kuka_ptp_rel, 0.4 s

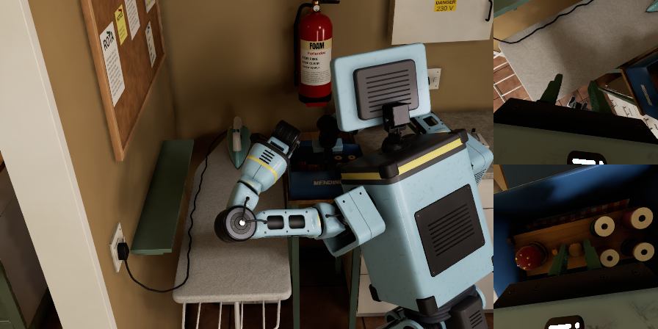R joints 133 19 -102 102 87 -89 116, 511 -78 976, 25 -18 -95, -57 -82 1, 29. L joints 157 76 -78 137 -71 111 -103, 332 337 1164, 41 11 -90, 26 -96 0, 50. Torso joints 401. Base. Camera -845 1128 2095, 73 -45 -52, -55 -83 -6

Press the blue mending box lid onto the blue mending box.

R: PTP_REL {A1 0.62, A2 -0.05, A3 0.60, A4 0.26, A5 0.73, A6 -0.67, A7 0.17}
R: GRIP(33.1)
